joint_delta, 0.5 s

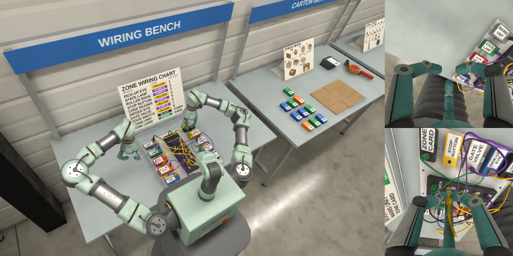R joints 91 45 -79 93 -126 120 25, 530 -247 177, 0 10 -99, -96 29 3, 8, tips 0 -12 147, 9 6 147, -11 7 146. L joints 115 35 -101 109 -103 106 8, 450 150 236, 0 0 -100, 86 -50 0, 30, tips 0 23 133, 20 -11 133, -20 -11 132. Torso joints 373. Base. Camera -242 334 1332, 49 -40 -77, -54 -84 9

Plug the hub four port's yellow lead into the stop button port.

R442514484471425482575492t500512494i484490490m515491491 L502500501499501502498499t500500500i500500500m500500500 T498 B500500500
